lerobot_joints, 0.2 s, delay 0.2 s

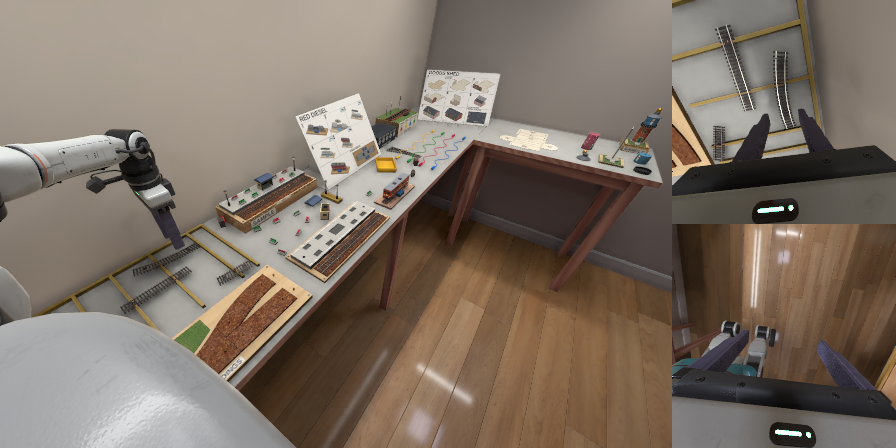R joints -9 135 34 111 138 -90 39, 345 -274 377, 0 0 -100, 0 -100 0, 128. L joints 85 88 -102 56 -81 77 142, 310 726 66, -1 0 -100, 9 100 0, 53. Torso joints 322. Base. Head 37 39. Camera 138 52 555, 62 47 -63, 60 -80 0
{"right_j1.pos": -9.1, "right_j2.pos": 135.2, "right_j3.pos": 34.4, "right_j4.pos": 110.9, "right_j5.pos": 138.4, "right_j6.pos": -89.8, "right_j7.pos": 38.8, "right_grip.pos": 100, "left_j1.pos": 85.2, "left_j2.pos": 88.5, "left_j3.pos": -101.6, "left_j4.pos": 56.4, "left_j5.pos": -80.9, "left_j6.pos": 76.6, "left_j7.pos": 141.6, "left_grip.pos": 42, "t1.pos": 322.5, "forward.pos": 0.0, "left.pos": 0.0, "turn_left.pos": 0.0, "pan.pos": 37.2, "tilt.pos": 39.0}

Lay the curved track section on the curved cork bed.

{"right_j1.pos": -9.1, "right_j2.pos": 135.2, "right_j3.pos": 34.4, "right_j4.pos": 110.9, "right_j5.pos": 138.4, "right_j6.pos": -89.8, "right_j7.pos": 38.8, "right_grip.pos": 100, "left_j1.pos": 84.6, "left_j2.pos": 88.5, "left_j3.pos": -101.6, "left_j4.pos": 55.9, "left_j5.pos": -81.8, "left_j6.pos": 78.3, "left_j7.pos": 141.1, "left_grip.pos": 30, "t1.pos": 322.5, "forward.pos": 0.0, "left.pos": 0.0, "turn_left.pos": 0.0, "pan.pos": 37.1, "tilt.pos": 38.9}
